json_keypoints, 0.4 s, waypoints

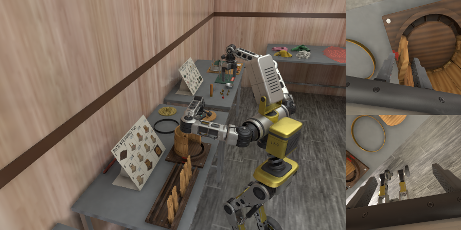R 516 -232 402, 0 0 -100, 0 -100 0, 110. L 462 137 153, -1 0 -100, -8 100 0, 34. Base. Camera -597 1200 1117, 68 -54 -50, -64 -77 -4
{"right": {"points": [516.0, -232.0, 521.9, 516.0, -167.0, 401.9, 516.1, -297.0, 401.9]}, "left": {"points": [462.4, 136.3, 273.0, 459.6, 163.5, 153.1, 463.8, 109.6, 152.9]}, "base": [0.0, 0.0, 0.000]}

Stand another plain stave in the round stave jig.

{"right": {"points": [515.9, -232.0, 522.0, 516.0, -167.0, 402.0, 516.0, -297.0, 402.0]}, "left": {"points": [460.2, 141.1, 309.2, 457.8, 168.3, 189.3, 461.0, 114.4, 189.1]}}
